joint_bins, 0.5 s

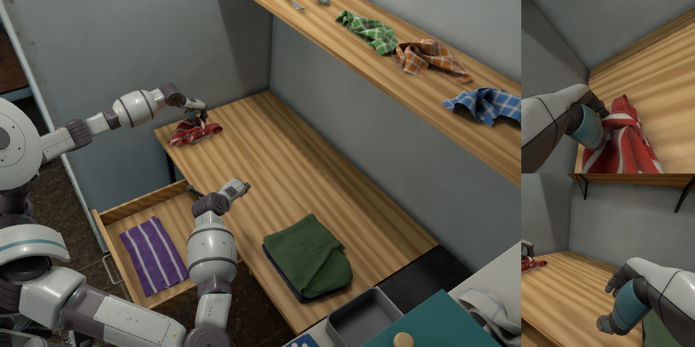R joints 90 51 -74 119 37 -51 74, 732 -49 1024, 19 41 -89, 95 15 27, 52, tips 21 22 154, 30 95 155, 6 95 154. L joints 72 46 -33 62 46 -58 13, 901 577 870, 2 1 -100, -98 -20 -2, 0, tips 23 -54 149, 30 -73 154, 6 -70 151. Torso joints 473. Base. Camera 235 -977 2212, 39 58 -71, 84 -54 2

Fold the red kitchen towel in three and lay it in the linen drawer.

128 128 128 128 128 128 128 113 128 128 128 128 128 128 128 128 128 130 130 129 132 128 123 130 1 128 126 128 128 130 128 129 129 128 128 128 128 128
